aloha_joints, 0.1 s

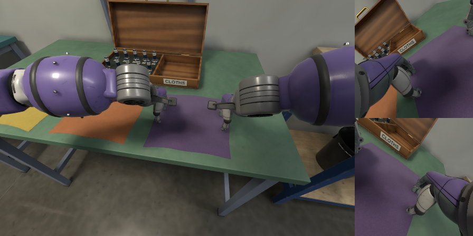R joints -43 143 58 119 -131 64 -82, 521 -94 15, 1 0 -100, 100 0 1, 46, tips 15 16 124, 21 77 125, 4 78 125, -12 76 122. L joints 111 48 -91 121 43 -77 79, 520 123 14, 1 0 -100, -100 1 -1, 47, tips 15 -16 124, 21 -77 125, 4 -78 125, -13 -76 122. Torso joints 361. Base. Head 9 49. Camera 182 12 388, 65 10 -75, 15 -99 0
[1.932, 0.840, -1.583, 2.113, 0.744, -1.336, 1.374, 0.49, 0.015, -0.016, 0.124, 0.021, -0.077, 0.125, 0.004, -0.078, 0.125, -0.013, -0.076, 0.122, -0.752, 2.501, 1.019, 2.086, -2.295, 1.117, -1.431, 0.48, 0.015, 0.016, 0.124, 0.021, 0.077, 0.125, 0.004, 0.078, 0.125, -0.012, 0.076, 0.122, 0.361, 0.000, 0.000, 0.000, 0.151, 0.850]

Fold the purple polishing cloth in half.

[1.926, 0.841, -1.588, 2.110, 0.733, -1.329, 1.374, 0.22, 0.016, -0.036, 0.121, 0.021, -0.067, 0.124, 0.004, -0.072, 0.125, -0.013, -0.072, 0.122, -0.760, 2.502, 1.016, 2.086, -2.311, 1.117, -1.423, 0.27, 0.016, 0.030, 0.122, 0.021, 0.069, 0.124, 0.004, 0.073, 0.124, -0.012, 0.073, 0.122, 0.361, 0.000, 0.000, 0.000, 0.151, 0.849]
